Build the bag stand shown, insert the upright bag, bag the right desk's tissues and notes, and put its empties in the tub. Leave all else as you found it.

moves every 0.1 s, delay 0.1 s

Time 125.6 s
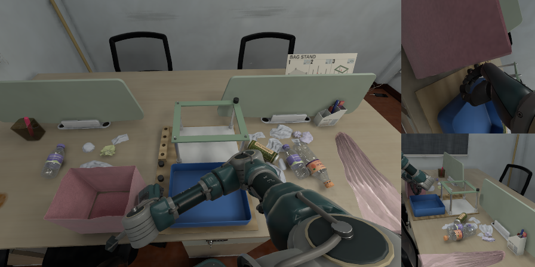C550 R460657305529594518447500585020t515528625i524562626m506564625r490541560l479540554e534610313 E476549

R504458537500504499500e508476518
R504459541500504499500e508475517
R503461543501504500500e509475516
R504464545501504500500
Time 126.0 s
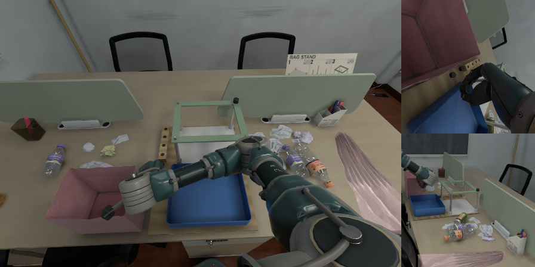C550 R462640320530594516452501588020t515528625i524562626m506564625r490541560l479540554e538600319 E476549

R504467547501505500500
R504471550500505500500
R504473551500505500500
R505475552501505500500
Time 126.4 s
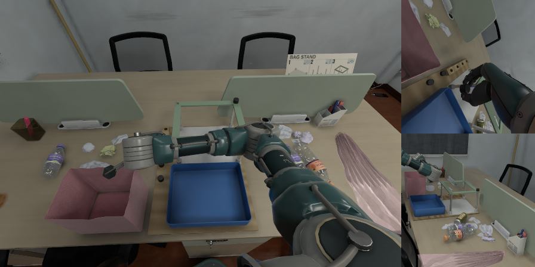C550 R463629337531594514457500590020t515528625i524562626m506564625r490541560l479540554e540594323 E476549

R505476552501505500500e504479509
R505479553501505500500e502478509
R505481554501505500500t501507499m500498499
R505485555501505500500t501507498i499495499
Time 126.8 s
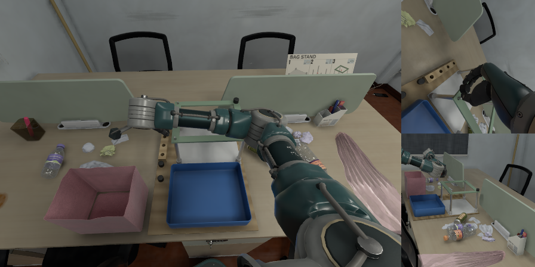C550 R465620359532594512464500593020t515528625i524562626m506564625r490541560l479540554e541585326 E476549

R505489556501505500500m500497499r500501499
R505493557501505500500
R505497556501505500500l500500499
R504500553501505500500
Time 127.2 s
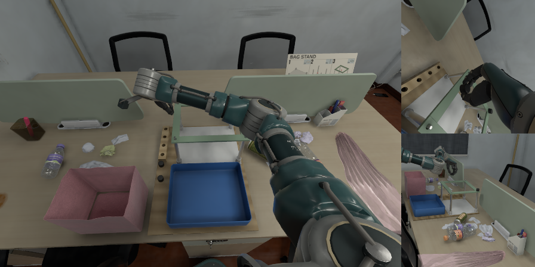C550 R468615382533594510471501596019t515529624i524562627m506564625r490542560l479540554e538580328 E476549

R504504548501504500500
R503506540501503500500
R503506531502503500500
R501504521
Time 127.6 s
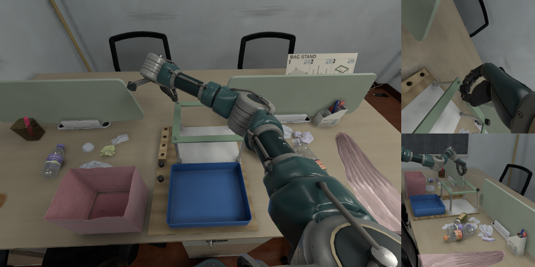C550 R470616402534594507477501597019t515529624i524562627m506563625r490542559l478540554e529577329 E476549

R501503512501501500500
R500502504
Rt501505499m500498499
R499500498501500500500l500500501
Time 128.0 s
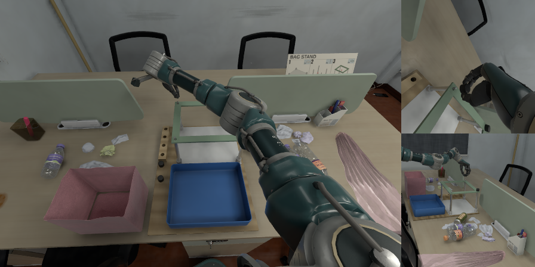C550 R471618409534594507479501598019t515529624i524562627m506563625r490542559l478540554e525575329 E476549

Rr500500501
hold
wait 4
R499498497
hold
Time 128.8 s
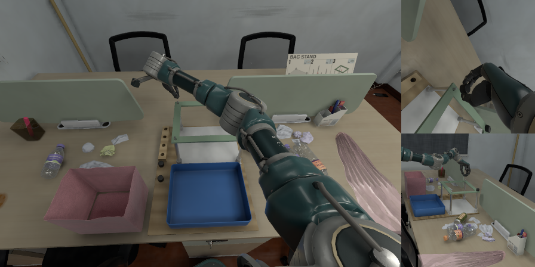C550 R470618409534594508479500598019t515528624i524562626m506563625r490542560l478540554e525576329 E476549

hold
R500499499
hold
R500500498501500501500
